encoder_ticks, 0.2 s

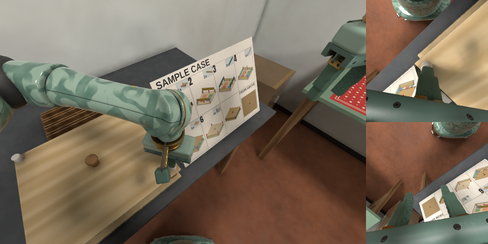R joints 148 60 -120 117 154 -113 75, 404 -291 307, -1 -1 -100, -24 97 0, 52. L joints 96 19 -98 122 114 -101 119, 342 30 104, -1 0 -100, 28 96 0, 0. Torso joints 288. Base. Head 0 52. Camera 161 0 516, 62 0 -79, 0 -100 0
3734,2730,685,3385,3797,758,2905,52,3140,2264,937,3437,3349,895,3397,0,288,0,0,2048,2047,2639

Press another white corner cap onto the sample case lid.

3734,2730,685,3385,3797,758,2905,52,3136,2262,933,3437,3337,896,3400,0,288,0,0,2048,2047,2639
